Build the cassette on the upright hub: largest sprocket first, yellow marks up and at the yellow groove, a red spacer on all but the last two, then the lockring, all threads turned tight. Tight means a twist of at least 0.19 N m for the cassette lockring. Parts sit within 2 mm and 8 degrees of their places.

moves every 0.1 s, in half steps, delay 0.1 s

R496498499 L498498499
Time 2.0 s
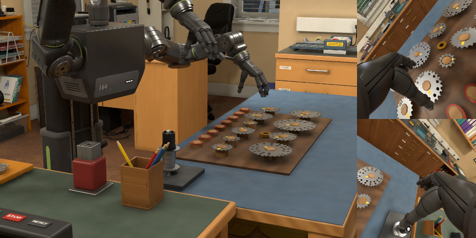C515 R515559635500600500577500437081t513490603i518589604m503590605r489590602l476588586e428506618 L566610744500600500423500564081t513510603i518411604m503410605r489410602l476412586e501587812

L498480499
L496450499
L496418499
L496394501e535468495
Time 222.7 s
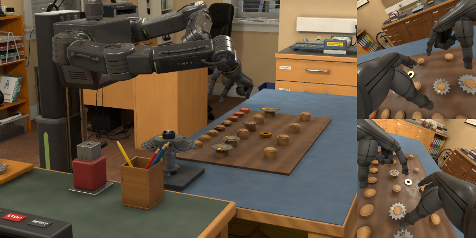C515 R545598673482593531587500550058t512491604i512587604m505537562r492534555l482532550e461567655 L539598693500594467400500498081t513510603i520411604m505411605r492466555l482467550e517545782

B490501536
B493501524
B497501511
hold
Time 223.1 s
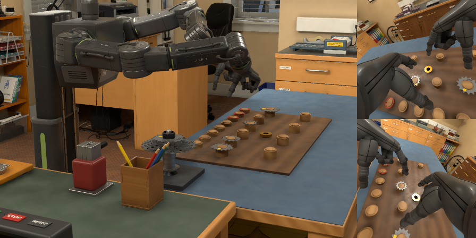C515 R551598691479593529580500560058t512491604i512587604m505537562r492534555l482532550e470567664 L543598711504595468401500486081t513510603i520411604m505411605r492466555l482467550e510545797

hold
hold
hold
hold
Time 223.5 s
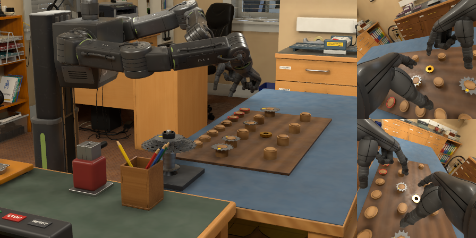C515 R552598691479593529580500560058t512491604i512587604m505537562r492534555l482532550e470567664 L543598710504595468401499486081t513510603i520411604m505411605r492466555l482467550e510545797

hold
hold
hold
hold
hold
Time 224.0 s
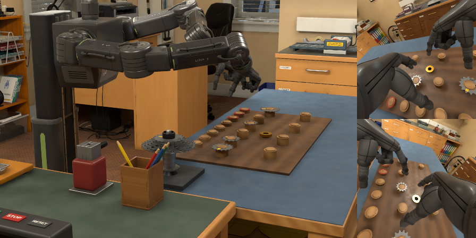C515 R551598691479593529580500560058t512491604i512587604m505537562r492534555l482532550e470567664 L543598710504595468401500486081t513510603i520411604m505411605r492466555l482467550e510545797

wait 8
R493490511498506499500 L503512526504512499500t500492501i500506501m500503500
R486482521498512499500 L508526548510526501500t500486501i500512501m500508500
R481474530498518499500 L511540567515536500500t500484501i500515501m500512500
R478470535499522498500 L513544574515540500500t500493500i500511500m500512500
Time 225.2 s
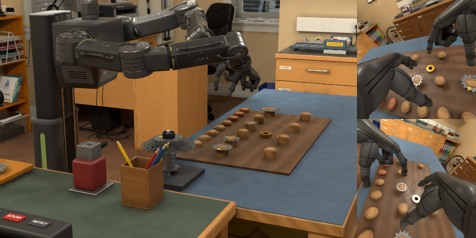C515 R551597692479594529581500558058t512491604i512587604m505537562r492534555l482532550e468567662 L544600713503595470400500491076t513504604i520417605m505414605r492466555l482467550e511545800

R477468537499524498500 L512546576516542500500t500495500i500505500m500510500
R477466539499524498500 L512546576517542498500i500503500m500505500e509514573
R477466539499526498500 L512546576517542498500t500495500m500501500e506512570
R477466539498526499500 L514546576516542496500t500499500m500502500e503516571
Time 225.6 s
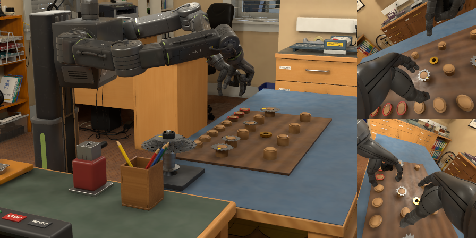C515 R548593698484594530588500547058t512491604i512587604m505537562r492534555l482532550e463564657 L546607725497598478401500514055t513494604i520427605m505427605r492466555l482467550e514548812

R477466539498526499500 L512546578516542496500e501514565
R477466537496524499500 L512548578516542494500
R477466539496524499500 L512548576516542494500
R477466537496524499500 L511548575514542494500
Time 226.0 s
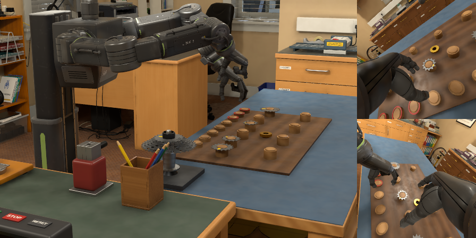C515 R545587704490595530595500533058t512491604i512587604m505537562r492534555l482532550e459559654 L549616738496599489408500539052t513493604i520429605m505428605r492466555l482467550e514550825

R478468535498524499500 L511550575514542494500
R480470534498522499500 L510550571513540491500
R481472530498520499500 L509550558510532492500
R484476527498516499500 L505546541508524494500
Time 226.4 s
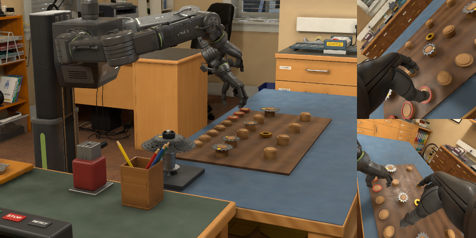C515 R542583709494595530598500521058t512491604i512587604m505537562r492534555l482532550e458556654 L551623749498600497418500557052t513493604i520429605m505428605r492466555l482467550e513553833

L502534523
R493492511 L501518513
R495496505500502500500
hold
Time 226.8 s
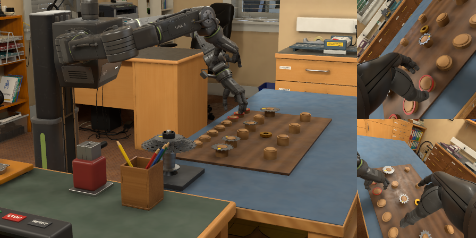C515 R540580712496596529599500515058t512491604i512587604m505537562r492534555l482532550e458554654 L552629754500600500424500565052t513493604i520429605m505428605r492466555l482467550e513556836

R498498501
hold
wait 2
L496498499
R498498499 L497498497
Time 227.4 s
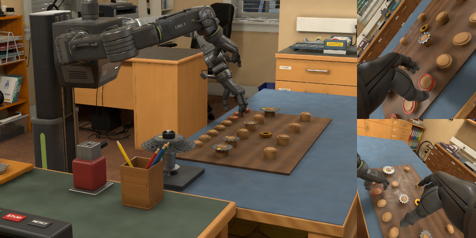C515 R540580712496596529599500514058t512491604i512587604m505537562r492534555l482532550e458554654 L552629754500600500424500565052t513493604i520429605m505428605r492466555l482467550e513556836

hold
hold
hold
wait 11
L498514501e502502492
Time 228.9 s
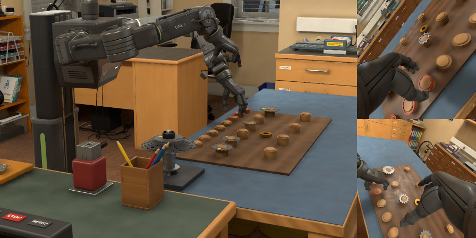C515 R540580712496596529599500514058t512491604i512587604m505537562r492534555l482532550e458554654 L552629754500600500424500565052t513493604i520429605m505428605r492466555l482467550e513556836

L498526501
L498532501
L498530501
L498520501
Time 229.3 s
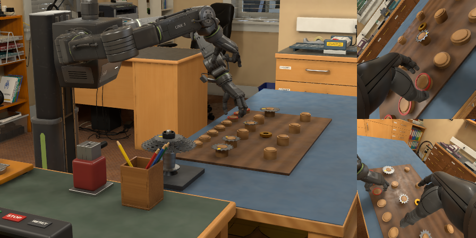C515 R540580712496596529599500514058t512491604i512587604m505537562r492534555l482532550e458554654 L552633754500600500424500565052t513493604i520429605m505428605r492466555l482467550e513557835

hold
hold
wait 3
Lt500495500i500504500m500504500
Lt500494500i500505500m500505500
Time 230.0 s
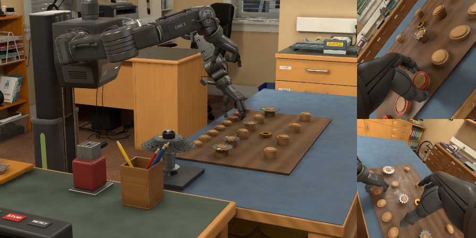C515 R540580712496596529599500514058t512491604i512587604m505537562r492534555l482532550e458554654 L552635754500600500424500565052t513493604i520429605m505429605r492466555l482467550e513559835

Li500505500m500505500
Lt500495500i500505500m500505500
Lt500496500i500505500m500505500
Lt500496500
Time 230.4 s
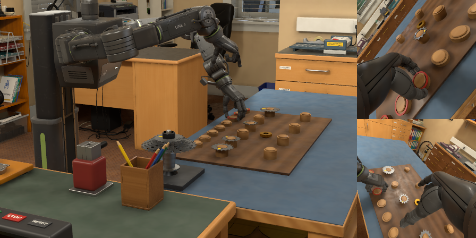C515 R540580712496596529599500514058t512491604i512587604m505537562r492534555l482532550e458554654 L552635754500600500424500565039t513487604i520435605m505435605r492466555l482467550e513559835

Lt500499500i500499500m500499500l500500499
Li500499500m500499500r500500499
hold
Li500502500m500501500
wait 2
Li500501500
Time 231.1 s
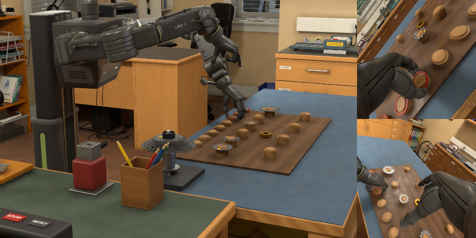C515 R540580712496596529599500514058t512491604i512587604m505537562r492534555l482532550e458554654 L552635754500600500424500565039t513487604i520436606m505436605r492466555l482467549e513559835

Lt500498500
L498494501l500500499
L498488501
L498476501
L500462500t500499500
L507440496500502500500
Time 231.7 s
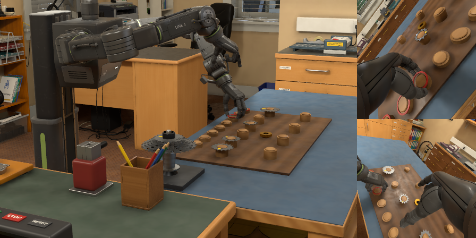C515 R540580712496596529599500514058t512491604i512587604m505537562r492534555l482532550e458554654 L552633754500600500424500565038t513486604i520436606m505435606r492466554l482467549e513558835

L517420492500506500500
L528398489500508500500e492444492
Re501494502 L533384486500510500500
L535380485500510500500
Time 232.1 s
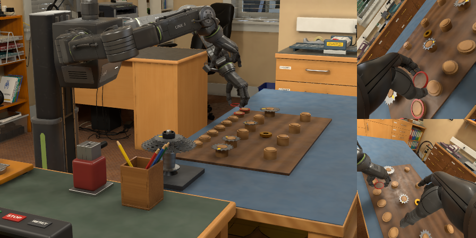C515 R540580712496596529599500514058t512491604i512587604m505537562r492534555l482532550e458554654 L556618752500600500426500568039t513487604i520436606m505436606r492466554l482467549e512550835

L533384484500510500500
L528400487500508500500
L522418489498506499500
L514448494
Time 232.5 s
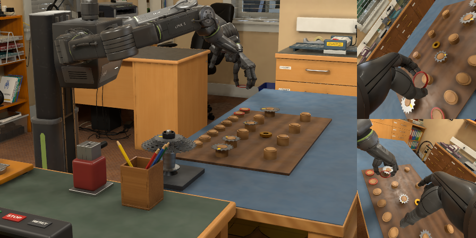C515 R540580712496596529599500514058t512491604i512587604m505537562r492534555l482532550e458553654 L560603750500600500429500571039t513487604i520436606m505436606r492466554l482467549e511545833

hold
L500488500500502500500t501498500
hold
hold
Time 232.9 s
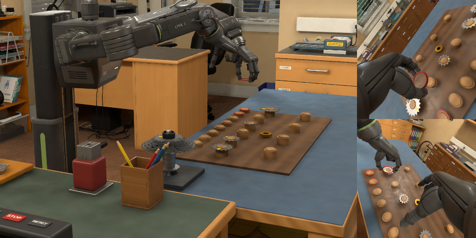C515 R540580712496596529599500514058t512491604i512587604m505537562r492534555l482532550e458553654 L562598749500600500430500572039t513487604i520436606m505436606r492466554l482467549e511544833

hold
Lt500499500
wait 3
B500500499
B501500494
B503499485
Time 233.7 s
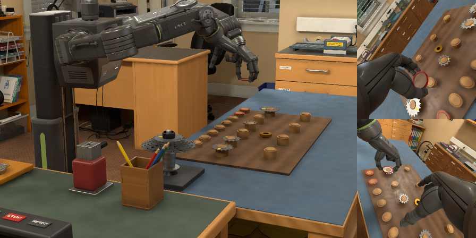C515 R540580712496596529599500514058t512491604i512587604m505537562r492534555l482532550e458553654 L562598749500600500431500572039t513487605i520436606m505436606r492466554l482467549e511544833

R498500499 B504499475
B506498465
B508498456
B509497448
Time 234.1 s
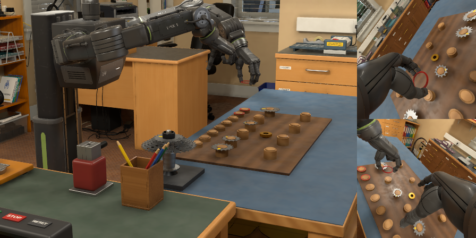C515 R537580700498596529600500505058t512491604i512587604m505537562r492534555l482532550e451553650 L561598735500600500437500578039t513487605i520436606m505436606r492466554l482467549e517544824

Lt499498500 B510497441
B511496434
B512496428
B512496425
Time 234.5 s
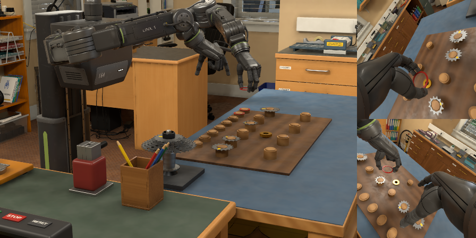C515 R525580674504596529599500486058t512491604i512587604m505537562r492534555l482532550e433553642 L556598704500600500453500588038t512487605i520436606m505436606r492466554l482467549e528544802

Lt501499500 B513496422
B514495420
B514495420
B513496422
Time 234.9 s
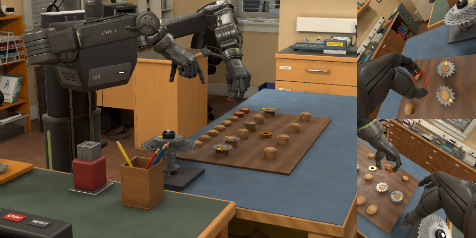C515 R501580642512596527592500460058t512491604i512587604m505537562r492534555l482532550e400553636 L538598663500600500478500598039t513487605i520436606m505436606r492466554l482467549e538543760

B512496424
B512496428
B511496433
B510497439
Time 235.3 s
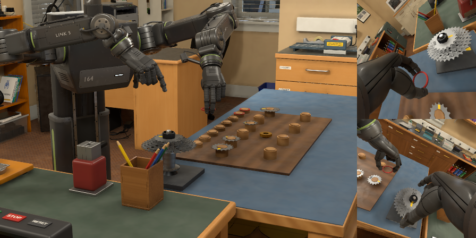C515 R478580624517596524582500443058t512491604i512587604m505537562r492534555l482532550e380553637 L519598637500600500498500600039t513487605i520436606m505436606r492466554l482467549e538543736

B509497446
Lt500498500 B508498454
B507498463
B505499473
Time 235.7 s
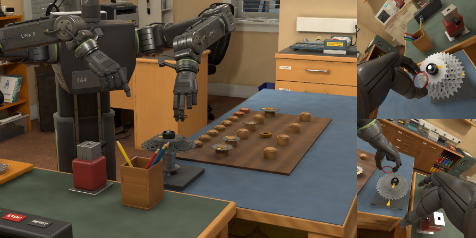C515 R457580612520595521572500431058t512491604i512587604m505537562r492534555l482532550e362553641 L500598619500600500513500599038t513487605i520436606m505436606r492466554l482467549e534543712

B503499483
B501499492
hold
hold
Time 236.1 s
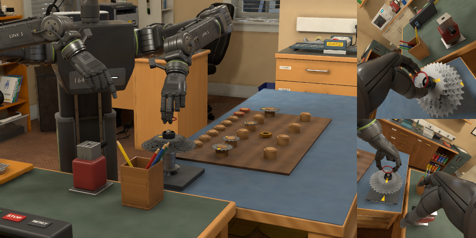C515 R451580610521596521569500428058t512491604i512587604m505537562r492534555l482532550e356553643 L494598614500600500518500598038t513486605i520435606m505436606r492466554l482467549e532543704

hold
hold
hold
hold
hold
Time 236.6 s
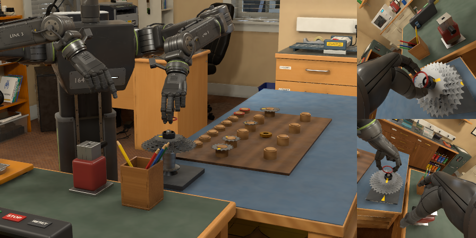C515 R451580610521596521569500428058t512491604i512587604m505537562r492534555l482532550e356553643 L494598614500600500518500598038t513486605i520435606m505436606r492466554l482467549e532544704

hold
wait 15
L499512498
L496526493
L496536493500502500500
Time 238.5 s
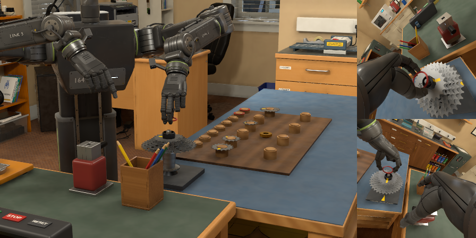C515 R451580610521596520569500428058t512491604i512587604m505537562r492534555l482532550e356553643 L494600614500600500518500598038t513486605i520435606m505436606r492466554l482467549e531544704

L497538497
L498526501
hold
hold
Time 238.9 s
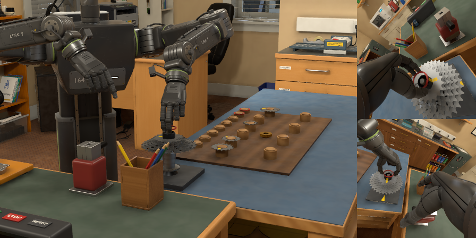C515 R451580610521596520569500428058t512491604i512587604m505537562r492534555l482532550e356553643 L493605613500600500519500598038t513486605i520435606m505436606r492466554l482467549e531547702

hold
L499500502
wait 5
L498500501
L498502501
L498504501
L499506502
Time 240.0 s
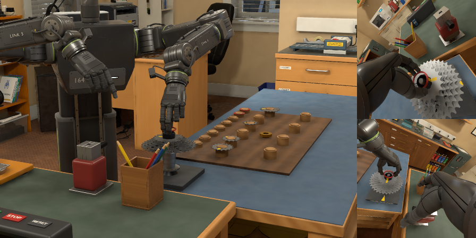C515 R451580610521596520569500428058t512491604i512587604m505537562r492534555l482532550e356553643 L493605613500600500519500598038t513486605i520435606m505436606r492466554l482467549e531547702

L499508504
L499510504
L499514504
L499516502
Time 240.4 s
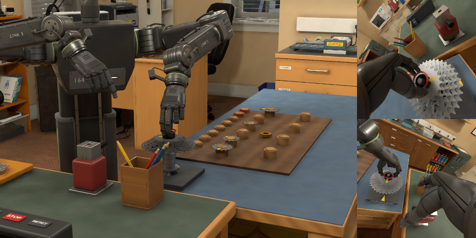C515 R451580610521596520569500428058t512491604i512587604m505537562r492534555l482532550e356553643 L493607613500600500519500598038t513486605i520435606m505436606r492466554l482467549e531548702

L499516502
L499514502t499499500
hold
Lt500499500
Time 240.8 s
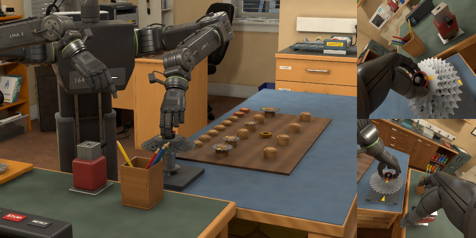C515 R451580610521596520569500428058t512491604i512587604m505537562r492534555l482532550e356553643 L493609613500600500519500598038t513487605i520436606m505436606r492466554l482467549e531549702

Lt500498500i500501500m500502500
hold
hold
Li500501500
hold
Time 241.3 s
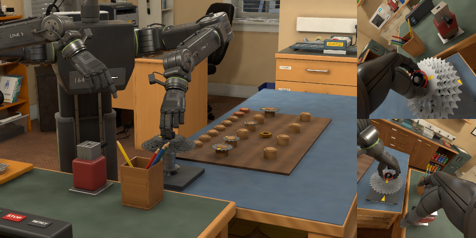C515 R451580610521596520569500428058t512491604i512587604m505537562r492534555l482532550e356553643 L493609613500600500519500598037t512487605i520437606m505438605r492466554l482467549e531549702

hold
Lt500497500i500501500
Lt500498500i500500499m500499500
L501498502500498500500t500502500i500496500m500496500l500500501
L501490502t500506500i500492500m500492500r500500501
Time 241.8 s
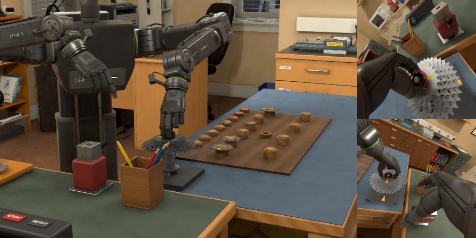C515 R451580610521596520569500428058t512491604i512587604m505537562r492534555l482532550e356553643 L493609613500600500519500598036t512486605i520438605m505438605r492466554l482467549e531549702

L499480502t500507499i500492500m500491500
L499464504l500500501e496482501
L499454504t500503500
L499446504i500499500
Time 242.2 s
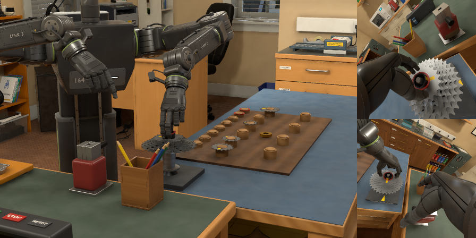C515 R451580610521596521569500428058t512491604i512587604m505537562r492534555l482532550e356553643 L493607613500600500518500598050t512492604i520429605m505429605r492466555l482467550e531548702

L499446502
L499460502
hold
hold
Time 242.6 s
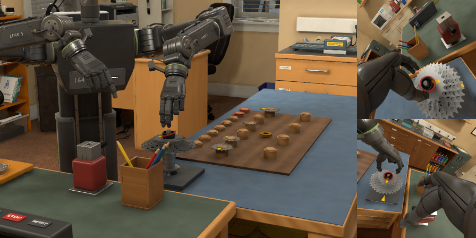C515 R451580610521596520569500428058t512491604i512587604m505537562r492534555l482532550e356553643 L493599613500600500518500598053t512494605i520429605m505428605r492466555l482467550e531544703

hold
hold
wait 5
R496498501 L499498502500486500500t500496500i500505500m500505500
R492498500 L499498502500472500500
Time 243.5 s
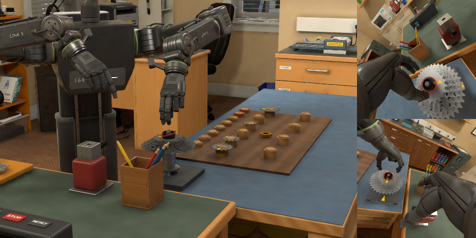C515 R451580610521596520569500428058t512491604i512587604m505537562r492534555l482532550e356553643 L493598613500600500517500598052t512494605i520429605m505428605r492466555l482467550e531544703

R488498499 L499498502498460499500t500496500i500505500m500505500
R488500499 L499496504498456499500t500496500i500504500m500504500e478472490
R486500496 L499496504498454499500t500496500m500503500
R486498496 L499498504500454500500t500500499i500500501m501500500
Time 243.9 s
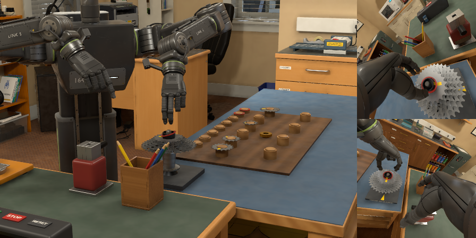C515 R450580609521596520569500428058t512491604i512587604m505537562r492534555l482532550e355553643 L493598613500600500500500600043t512489605i520434605m505434605r492466555l482467550e529541702

R485498496 L499498502500452500500t500496500i500503500m500503500
R485498496 L499498502500452500500t500498500i500501500m500501500
R483498495 L499498502500454500500t500495500i500503500m500502500
R483498495 L499500502500454500500t500499500i500499500m500499500
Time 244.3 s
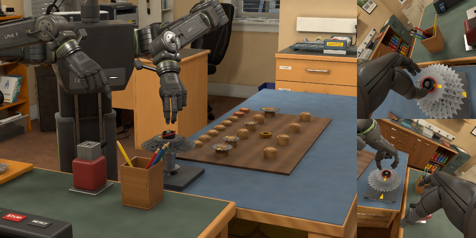C515 R447580608521596520569500428058t512491604i512587604m505537562r492534555l482532550e353554644 L493598613499600500471500596036t512485605i520437605m505437605r492466555l482467550e524537700

R483498495 L499500502501454498500e465488478
R485498496 L499500502501454498500t500501500
R485498496 L499500502501454498500
R486498496 L499500502498452499500
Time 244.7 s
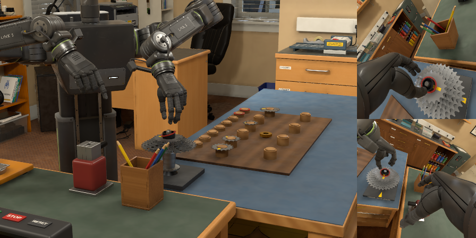C515 R445580607521596521569500428058t512491604i512587604m505537562r492534555l482532550e351554645 L493599613500600500448500585036t512485604i520436605m505436605r492466555l482467550e519536697

R486500496 L499500504498452499500
R488500497 L499502504500454500500
R488498499 L501502502500454500500
R488498499 L499506502500454500500e457502474
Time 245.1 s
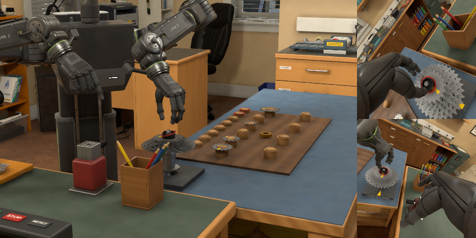C515 R443580606521596520569500428058t512491604i512587604m505537562r492534555l482532550e350555645 L493599613500600500430500571037t512485604i520436605m505436605r492466555l482467550e515535694

R488498499 L499508504501454498500e451498474
R490498499 L499512504501454498500e449496476
R490498499 L499518502500462500500e457504476
R492498500 L501524502500474500500
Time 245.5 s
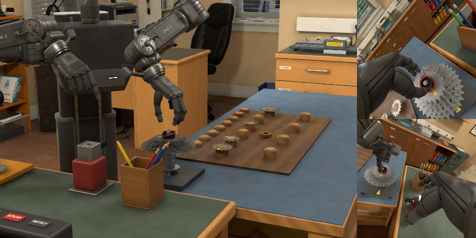C515 R441580605521596520569500428058t512491604i512587604m505537562r492534555l482532550e349555645 L493600613500600500414500552037t512485604i520436605m505436605r492466555l482467550e509535690

L501522502500486500500
hold
hold
hold
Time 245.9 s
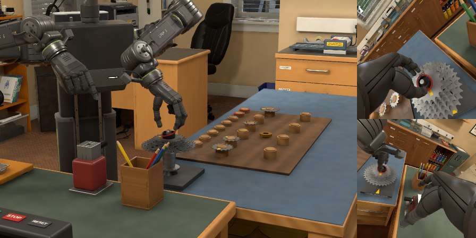C515 R440580605521596521569500428058t512491604i512587604m505537562r492534555l482532550e348555646 L493604613500600500409500541037t512485604i520436605m505436605r492466555l482467550e505536688

hold
hold
hold
R501498502
L503498505
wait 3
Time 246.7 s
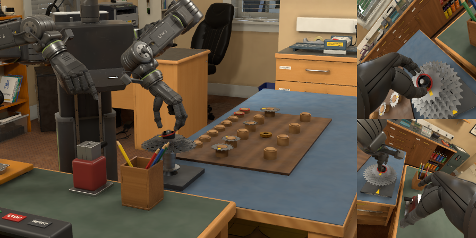C515 R439580605521596521569500428058t512491604i512587604m505537562r492534555l482532550e348555646 L493604613500600500409500541037t512485604i520436605m505436605r492466555l482467550e505536688

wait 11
L501500502
L501504502498498499500
L501508502
L501508502
L501508502
